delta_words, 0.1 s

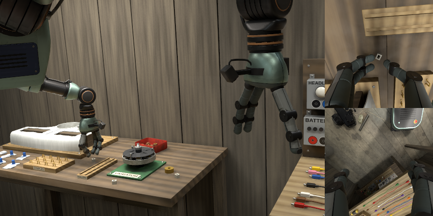R 171 201 671, 0 100 0, -39 0 92, 126, tips 0 -75 146, 12 74 147, -12 74 147. L -321 481 1515, 0 100 0, -58 0 -81, 19, tips 0 19 145, 12 -17 146, -12 -17 146. Base. Camera 1323, -1 21 98, 100 7 0

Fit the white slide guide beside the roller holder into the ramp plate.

R right 0 tipaway 0 L right 1 down 2 tipaway 0t500500500i500500500m500500500 B500500500
